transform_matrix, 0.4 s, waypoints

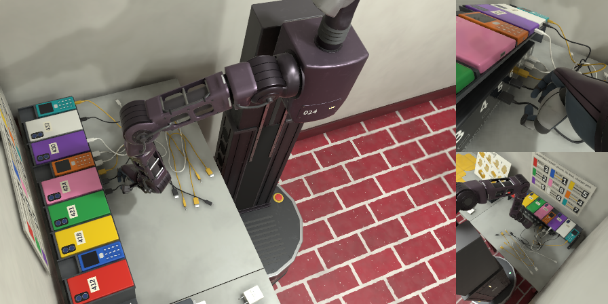R -8 -515 36, 4 -42 -91, -100 -8 0, 7, tips 14 25 91, 15 53 92, 5 37 62, -8 34 56, -18 33 50. Base. Camera 738 -594 1450, -47 27 -84, 31 94 12
matrix: 0.074 -0.997 0.037 -0.008 -0.904 -0.082 -0.420 -0.515 0.422 -0.003 -0.907 0.036; gripper: 0.007; thumb: 0.014 0.025 0.091; index: 0.015 0.053 0.092; middle: 0.005 0.037 0.062; ring: -0.008 0.034 0.056; little: -0.018 0.033 0.050
base: 0.000 0.000 0.000

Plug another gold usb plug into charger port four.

matrix: 0.074 -0.997 0.037 -0.010 -0.904 -0.082 -0.420 -0.490 0.421 -0.003 -0.907 0.063; thumb: 0.014 0.026 0.091; middle: 0.005 0.037 0.061; little: -0.017 0.033 0.050
